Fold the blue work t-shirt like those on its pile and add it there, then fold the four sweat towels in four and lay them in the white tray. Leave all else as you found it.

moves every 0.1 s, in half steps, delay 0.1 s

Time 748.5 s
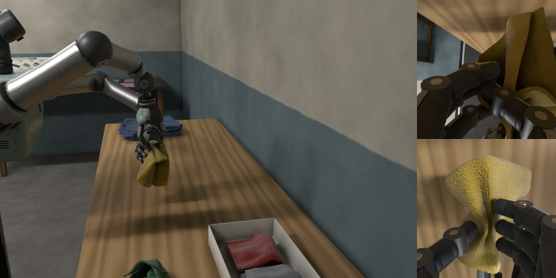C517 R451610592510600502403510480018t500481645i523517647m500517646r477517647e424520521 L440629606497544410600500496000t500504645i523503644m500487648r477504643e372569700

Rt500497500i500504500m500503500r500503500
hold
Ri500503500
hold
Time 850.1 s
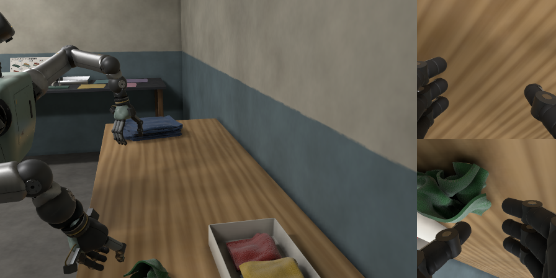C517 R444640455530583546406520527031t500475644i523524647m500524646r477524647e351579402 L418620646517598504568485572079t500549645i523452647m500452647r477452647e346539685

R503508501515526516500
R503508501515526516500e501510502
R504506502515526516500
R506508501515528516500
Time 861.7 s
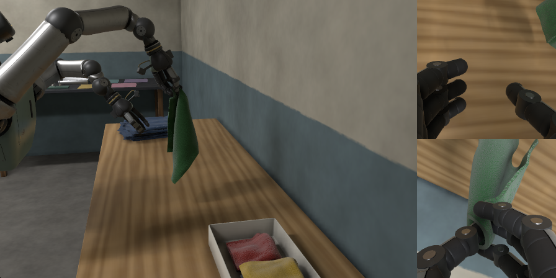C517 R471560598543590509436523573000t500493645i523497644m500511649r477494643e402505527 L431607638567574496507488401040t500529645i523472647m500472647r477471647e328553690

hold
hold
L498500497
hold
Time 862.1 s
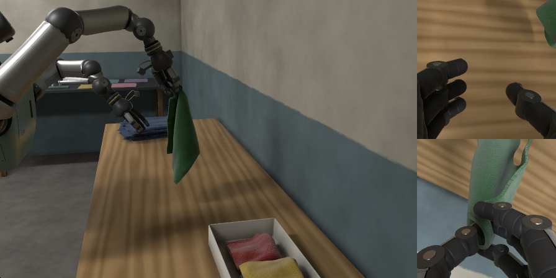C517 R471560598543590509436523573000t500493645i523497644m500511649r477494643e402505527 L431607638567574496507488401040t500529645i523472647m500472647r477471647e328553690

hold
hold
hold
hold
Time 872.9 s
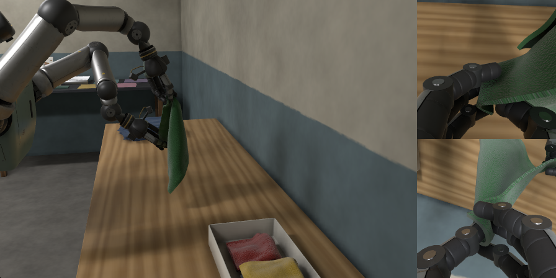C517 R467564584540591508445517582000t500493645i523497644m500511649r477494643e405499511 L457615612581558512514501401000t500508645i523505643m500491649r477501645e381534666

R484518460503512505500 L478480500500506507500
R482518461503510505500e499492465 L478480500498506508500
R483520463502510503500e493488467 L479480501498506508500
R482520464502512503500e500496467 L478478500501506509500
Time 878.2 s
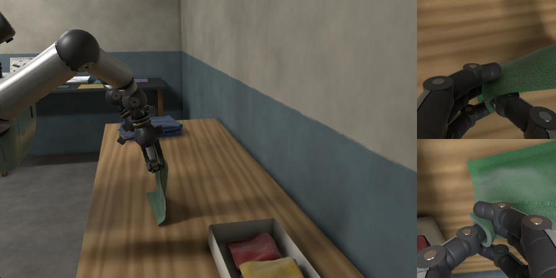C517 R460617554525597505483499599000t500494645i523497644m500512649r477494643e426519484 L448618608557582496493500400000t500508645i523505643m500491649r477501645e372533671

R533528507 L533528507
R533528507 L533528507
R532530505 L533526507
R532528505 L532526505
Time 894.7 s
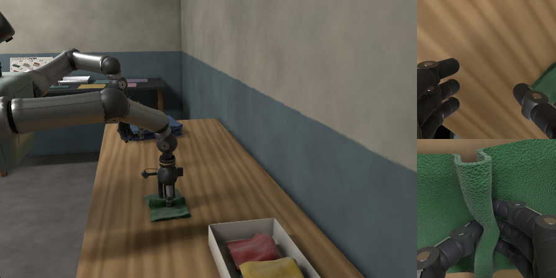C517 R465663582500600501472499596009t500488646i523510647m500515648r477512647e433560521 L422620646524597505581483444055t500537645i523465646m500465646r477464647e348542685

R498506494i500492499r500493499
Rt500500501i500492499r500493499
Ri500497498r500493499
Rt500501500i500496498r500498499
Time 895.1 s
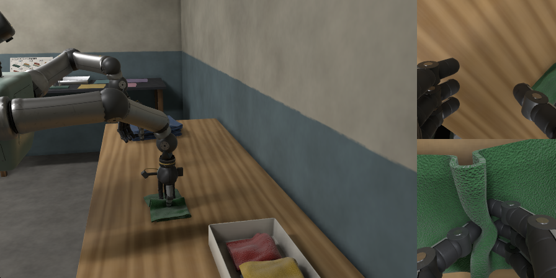C517 R465663582500600501472498596010t500486645i523506648m500514647r477508648e433560521 L422620646524597505581483444055t500537645i523465646m500465646r477464647e348542685

Rt500507497i500493497m500496499r500495498
Rt500514494i500489496m500493498r500491496
R500508496t500518492i500487495m500490497r500489495
hold
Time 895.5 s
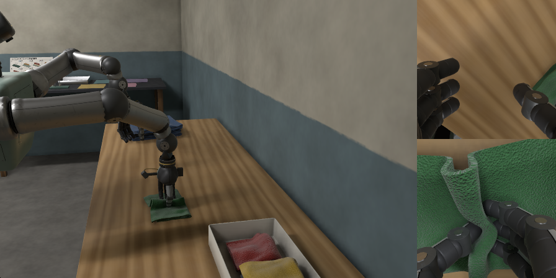C517 R465663582500600501472499596009t500487645i523503647m500513646r477505647e433560521 L422620646524597505581483444055t500537645i523465646m500465646r477464647e348542685

hold
hold
hold
R498508497
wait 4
R498494497
R498488497
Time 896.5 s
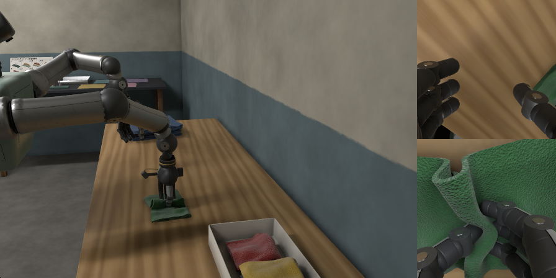C517 R465663582500600501472499596008t500487645i523502647m500512646r477503646e433560521 L422620646524597505581483444055t500537645i523465646m500465646r477464647e348542685

R498478497500498500500
R499464498
R499450498499496498500
R497438499499492498500
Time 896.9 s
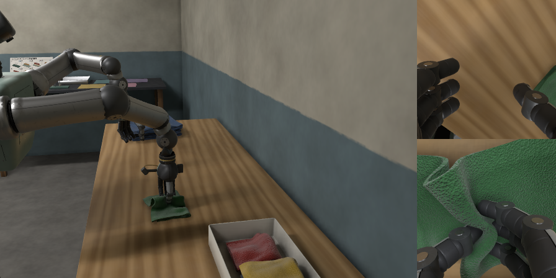C517 R465659581500600501471499596007t500487645i523501646m500512646r477502645e433557520 L423620646524597505581483444055t500537645i523465646m500465646r477464647e348542685

R497424499501486497500
R497414499501478497500
R494418499500474496500
R493428500500474496500e484442498
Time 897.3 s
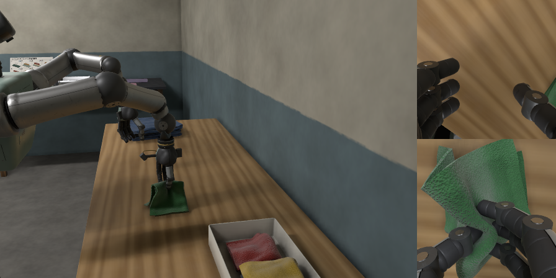C517 R464643581501600501461500592007t500488645i523501646m500512646r477502645e432546518 L423620646524597505581483444055t500537645i523465646m500465646r477464647e348542685

R494446499498474497500
R497458499499472498500
R496468498499470498500
R496472498499470498500
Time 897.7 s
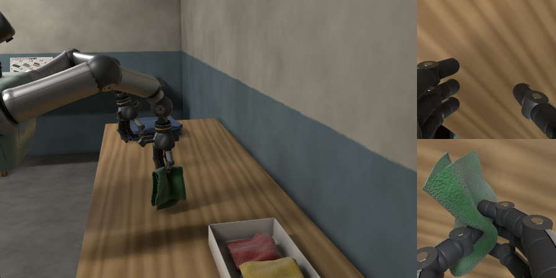C517 R463630582504600501443502582007t500488645i523501646m500512647r477502645e429536517 L422620646524597505581483444055t500537645i523465646m500465646r477464647e348542685

R496476498499470498500
R496478498499472498500
R496480498499472498500
R496482498499472498500
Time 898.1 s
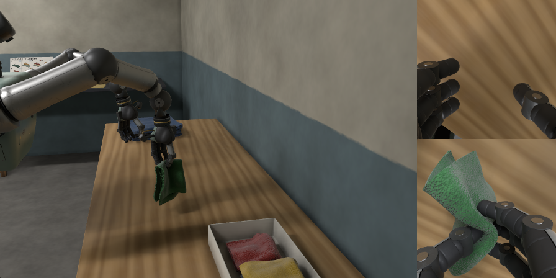C517 R463624582505600501426504568007t500488645i523501646m500512647r477501645e427531516 L422620646524597505581483444055t500537645i523465646m500465646r477464647e348542685

R496482498501470497500
R496484498501470497500r500495498
R498484497499472498500m500490496
R498484497499472498500
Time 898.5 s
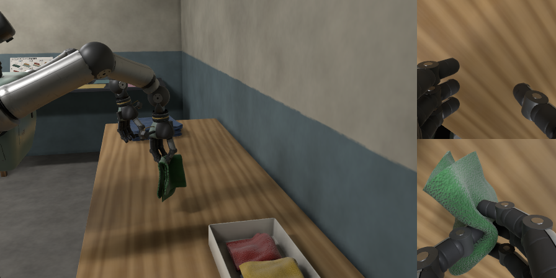C517 R462620582507600501413505550007t500488645i523501646m500513647r477501645e426527516 L422620646524597505581483444055t500537645i523465646m500465646r477464647e348542685

R496486498499470498500
R495484496498470497500
R497484495498472497500
R497486495499472498500
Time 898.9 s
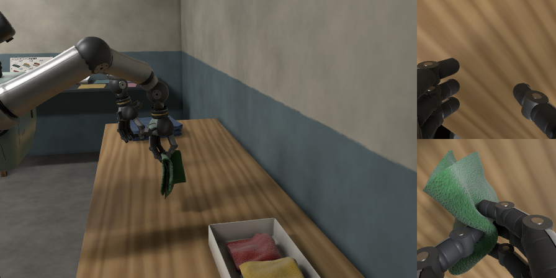C517 R462617581508600501405507529007t500488645i523501646m500512647r477500645e424523515 L423620646524597505581483444055t500537645i523465646m500465646r477464647e348542685

R497488495499472498500e487478501
R497488495499472498500e488480503
R496486498498470497500
R497490495498470497500i500491496
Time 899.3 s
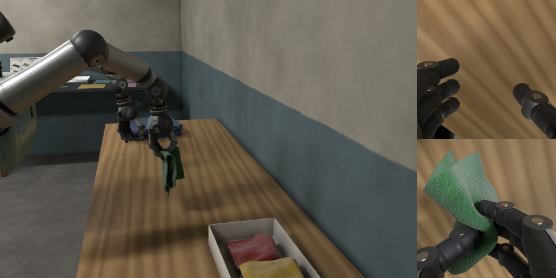C517 R462614581509600502401509509006t500488645i523501646m500512647r477500645e421519515 L423620646524597505581483444055t500537645i523465646m500465646r477464647e348542685

R497492495499474498500
R497492495499478498500r500496498
R498494497499482498500
R498496497499484498500
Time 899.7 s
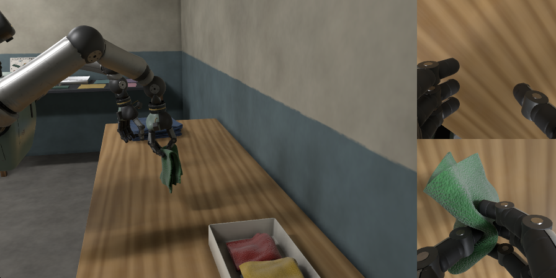C517 R462612580510599502401510489006t500488645i523501646m500512647r477500645e420516514 L423620646524597505581483444055t500537645i523465646m500465646r477464647e348542685

R498498497500488500500
R498498497500492500500
hold
hold
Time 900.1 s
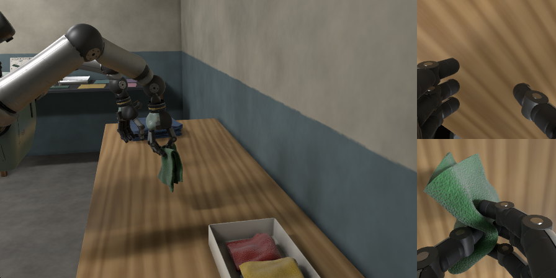C517 R461612580510599502403511480006t500488645i523501646m500512647r477500645e419515514 L423620646524597505581483444055t500537645i523465646m500465646r477464647e348542685

hold
hold
hold
R498502497
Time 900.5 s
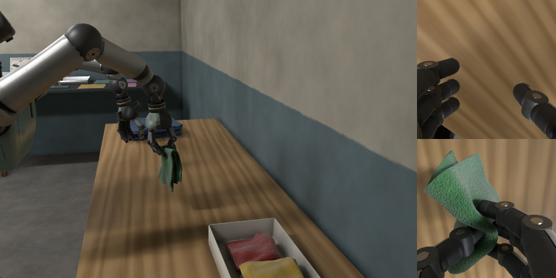C517 R461612580511599502403511480006t500488645i523501646m500512647r477500645e419515514 L422620646524597505581483444055t500537645i523465646m500465646r477464647e348542685

hold
hold
hold
hold
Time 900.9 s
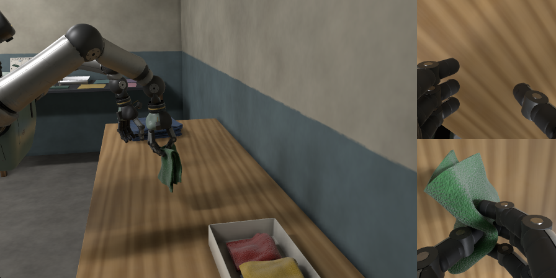C517 R461612580511599502403511480006t500488645i523501646m500512647r477500645e419516514 L423620646524597505581483444055t500537645i523465646m500465646r477464647e348542685

hold
hold
hold
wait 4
B501499500
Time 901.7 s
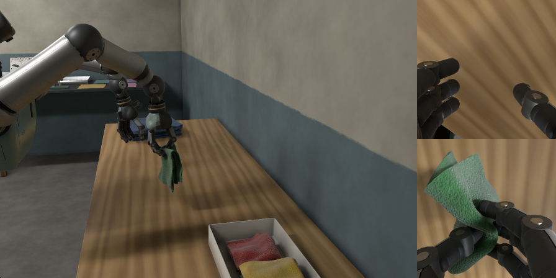C517 R461612580511599502403511480006t500488645i523501646m500512647r477500645e419516514 L423620646524597505581483444055t500537645i523465646m500465646r477464647e348542685

B505493500
B513483500
B521472500
R505502492 B528463500
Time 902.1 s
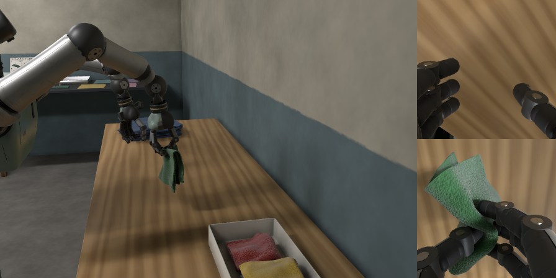C517 R465612577511599502403511480006t500488645i523501646m500512647r477500645e422516511 L426620643524597505581482444055t500537645i523465646m500464646r477464647e351542683

B532456499
B535452499
R497498499500498500500 B537451500
B536452500
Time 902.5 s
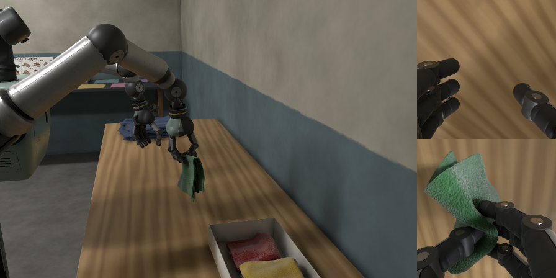C517 R484612559510599502403511480006t500488645i523501646m500512647r477500645e440516496 L445620626524597505581483444055t500537645i523465646m500464646r477464647e368542667

B534455500
R496500498 B530461500
B524469500
B516477500
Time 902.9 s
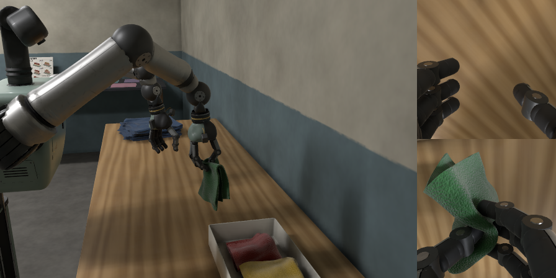C517 R502612544510599502403510479006t500488645i523501646m500512647r477500645e458515480 L464620610523597505581483444055t500537645i523465646m500464646r477464647e387542651

B508488500
hold
hold
hold
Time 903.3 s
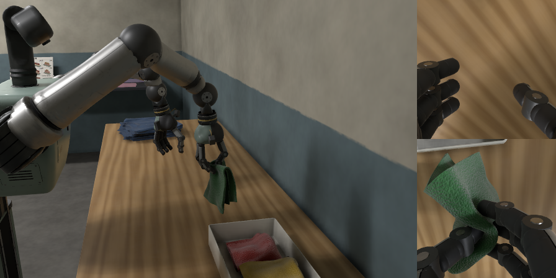C517 R506612540510599502403511479006t500488645i523501646m500512647r477500645e464515474 L467619606524597505581483444055t500537645i523465646m500464646r477464647e392542646

hold
hold
hold
hold
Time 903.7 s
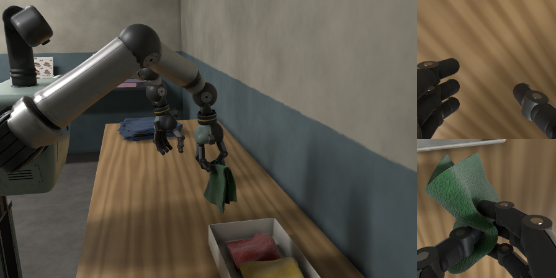C517 R506612540510599502403511479006t500488645i523501646m500512647r477500645e464515475 L467620607524597505581483444055t500537645i523465646m500464646r477464647e392542646

hold
hold
hold
hold
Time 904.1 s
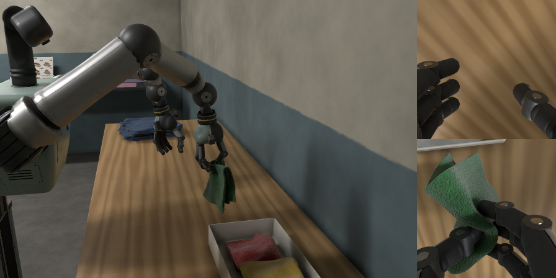C517 R506612540510599502403511479006t500488645i523501646m500512647r477500645e464515474 L467620607524597505581483444055t500537645i523465646m500464646r477464647e392542646

hold
hold
hold
hold
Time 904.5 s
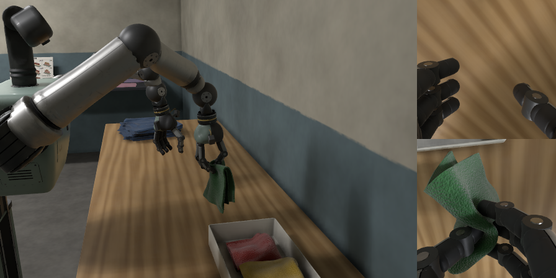C517 R506612540510599502403511479006t500488645i523501646m500512647r477500645e464515474 L467620607524597505581483444055t500537645i523465646m500464646r477464647e392542646

hold
hold
hold
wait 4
R504500488
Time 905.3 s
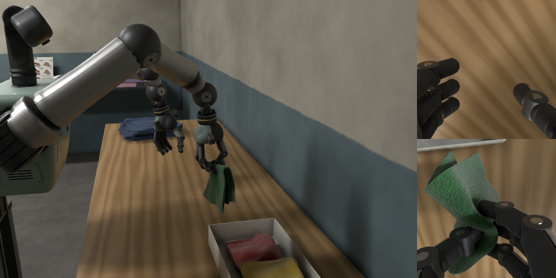C517 R506612540510599502403511479006t500488645i523501646m500512647r477500645e464515474 L467620607524597505581483444055t500537645i523465646m500464646r477464647e392542646

R512500478
R520500468501500497500
R526500459
R537500450502500496500
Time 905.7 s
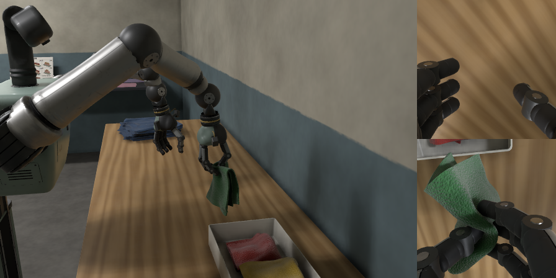C517 R509612536511599502403512480006t500488645i523501646m500512647r477500645e465515472 L467620607524597505581483444055t500537645i523465646m500464646r477464647e392542646

R544500443501500494500
R546500442e518512458
R548500445500500496500e524524456
R551500446501500494500e522524457
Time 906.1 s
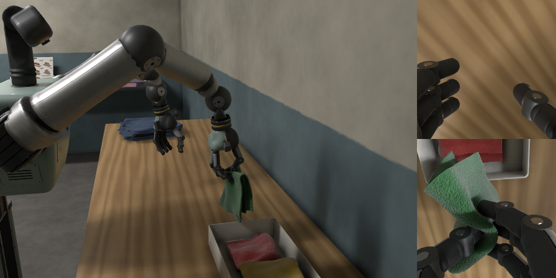C517 R519612524514599503403514480006t500488645i523500646m500512647r477500645e468516463 L467620607524597505581483444055t500537645i523465646m500464646r477464647e392542646

R551500446501500494500e519522459
R552502445501500494500e518522465
R553504446501500494500e514522470
R559508448500500493500e516528473
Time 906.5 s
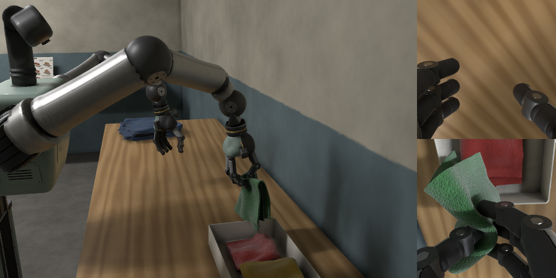C517 R531612512518598504404518480006t500488645i523500646m500512646r477500645e472521454 L467620607524597505581483444055t500537645i523465646m500464646r477464647e392542646

R561512451500500493500e516532477
R559518462502498492500e516530487
R552522473502498492500e516536492
R539528487502500492500e516534499
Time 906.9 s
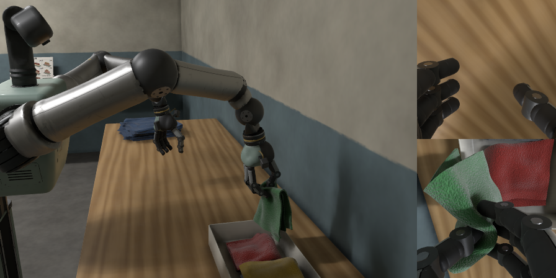C517 R545615503522597505405523480006t500488645i523500646m500512646r477500645e475527449 L467620607524597505581483444055t500537645i523465646m500464646r477464647e392542646

R528532496e512530504
R517530501501500494500
R509526503501500494500t500516492
R504514502
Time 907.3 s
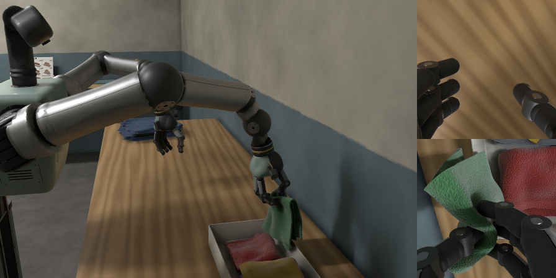C517 R551622503526596505406527481006t500488645i523500646m500512646r477500645e478534449 L467620607524597505581483444055t500537645i523465646m500464646r477464647e392542646

hold
hold
hold
hold
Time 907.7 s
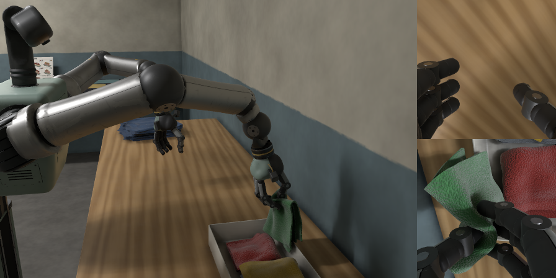C517 R551623503527596505406527481006t500488645i523500646m500512646r477500645e479535450 L467620607524597505581483444055t500537645i523465646m500464646r477464647e392542646

R499500498
hold
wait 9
R497506499
R496512498
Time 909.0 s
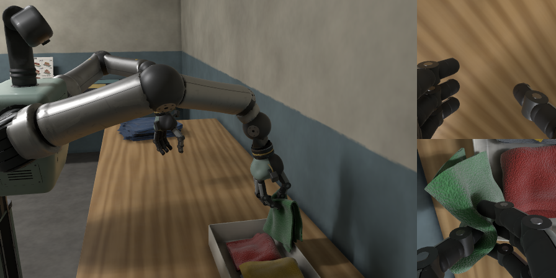C517 R551623503527596505406528481006t500488645i523500646m500512646r477500645e479535450 L467620607524597505581483444055t500537645i523465646m500464646r477464647e392542646

R496518498
R496522498
R495528496
R492532495
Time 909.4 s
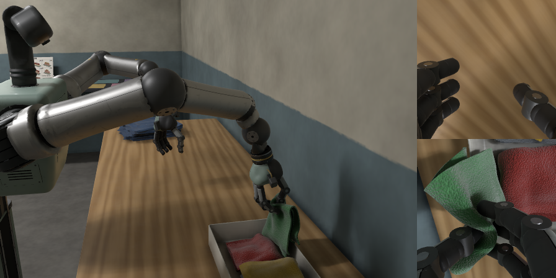C517 R551628503527596505406528481006t500488645i523500646m500512646r477500645e479537449 L467620607524597505581483444055t500537645i523465646m500464646r477464647e392542646

R487530494
R481524493
R474522493
R468522495
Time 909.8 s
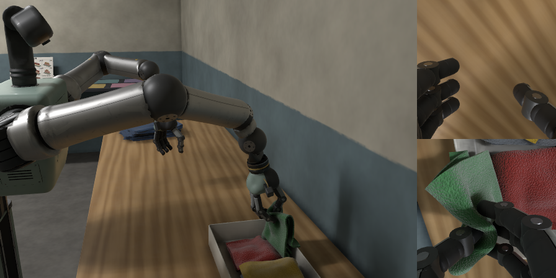C517 R548634502527596505406528481006t500488645i523500646m500512646r477499645e480540447 L467620607524597505581483444055t500537645i523465646m500464646r477464647e392542646

R467522493
R470524494
R471524492501498502500
R472522494499498503500
